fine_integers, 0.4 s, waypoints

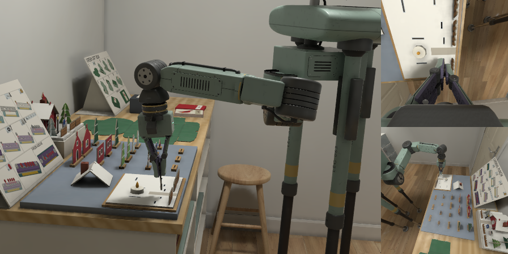R 629 125 104, -11 3 -99, -92 37 11, 2. Base. Camera 958 1400 516, -30 -93 -22, -95 29 5
62928,12521,10409,17104,-25386,-1325,163,0,0,0

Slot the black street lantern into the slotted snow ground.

63094,13195,9012,17125,-25441,-1432,2,32,1,0
